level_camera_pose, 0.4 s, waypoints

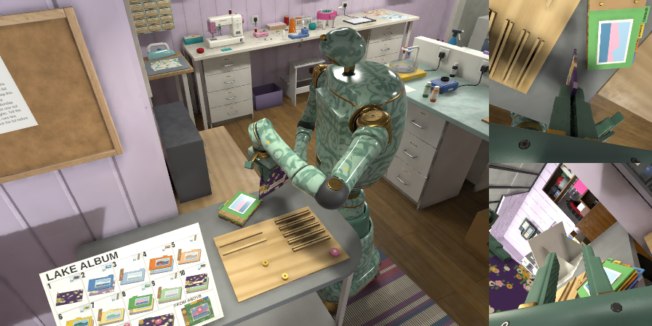R 25 812 1081, -80 -25 -54, -58 52 63, 29. L 26 727 909, 2 99 15, -65 -10 75, 4. Base. Camera 936, -4 59 81, 100 7 0
R506703520420475446442552563029 L507682477502599515435490575004 B500500500

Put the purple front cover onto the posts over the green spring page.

R506699526428462442433520571026 L498673484494598516419486557000
